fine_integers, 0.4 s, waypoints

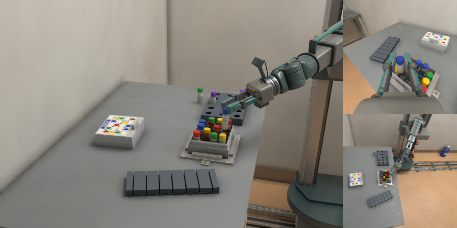R 746 -473 155, 60 -75 -26, -78 -62 0, 19. Base. Camera 1861 -372 635, -88 -22 -41, -24 97 0
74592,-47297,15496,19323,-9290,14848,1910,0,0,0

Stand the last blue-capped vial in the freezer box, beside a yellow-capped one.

74281,-47530,13739,19324,-9312,14833,1318,0,-16,0
